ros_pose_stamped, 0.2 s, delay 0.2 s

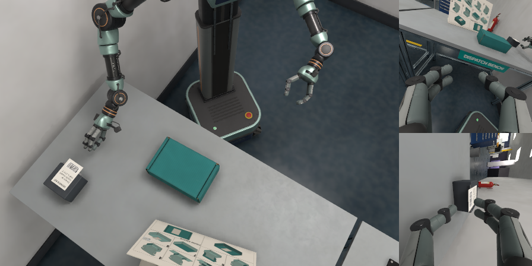R 292 -741 99, 57 -74 -36, 23 -28 93, 31, tips 0 -25 145, 12 23 146, -12 24 146. L 404 137 96, 49 -79 -36, -75 -59 29, 49, tips 0 33 145, 12 -32 147, -12 -32 146. Base. Camera 922 -462 1390, -37 11 -92, 37 93 -3
right_pose: {position: {x: 0.2917, y: -0.7412, z: 0.0993}, orientation: {x: 0.779, y: 0.270, z: 0.180, w: 0.537}}
right_gripper: {position: 0.0313}
right_thumb: {thumb_x: 0.0000, thumb_y: -0.0248, thumb_z: 0.1451}
right_index: {index_x: 0.0115, index_y: 0.0234, index_z: 0.1464}
right_middle: {middle_x: -0.0115, middle_y: 0.0238, middle_z: 0.1465}
left_pose: {position: {x: 0.4038, y: 0.1373, z: 0.0959}, orientation: {x: 0.774, y: -0.285, z: 0.444, w: 0.350}}
left_gripper: {position: 0.0485}
left_thumb: {thumb_x: 0.0000, thumb_y: 0.0335, thumb_z: 0.1451}
left_index: {index_x: 0.0115, index_y: -0.0322, index_z: 0.1465}
left_middle: {middle_x: -0.0115, middle_y: -0.0321, middle_z: 0.1464}
base: {forward: 0.0000, left: 0.0000, turn_left: 0.000}

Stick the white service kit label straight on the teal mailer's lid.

right_pose: {position: {x: 0.2973, y: -0.7824, z: 0.0886}, orientation: {x: 0.781, y: 0.245, z: 0.173, w: 0.547}}
right_gripper: {position: 0.0315}
right_thumb: {thumb_x: 0.0000, thumb_y: -0.0242, thumb_z: 0.1453}
right_index: {index_x: 0.0115, index_y: 0.0236, index_z: 0.1464}
right_middle: {middle_x: -0.0115, middle_y: 0.0240, middle_z: 0.1460}
left_pose: {position: {x: 0.4039, y: 0.1373, z: 0.0958}, orientation: {x: 0.774, y: -0.285, z: 0.444, w: 0.350}}
left_gripper: {position: 0.0487}
left_thumb: {thumb_x: 0.0000, thumb_y: 0.0338, thumb_z: 0.1451}
left_index: {index_x: 0.0115, index_y: -0.0325, index_z: 0.1465}
left_middle: {middle_x: -0.0115, middle_y: -0.0325, middle_z: 0.1471}
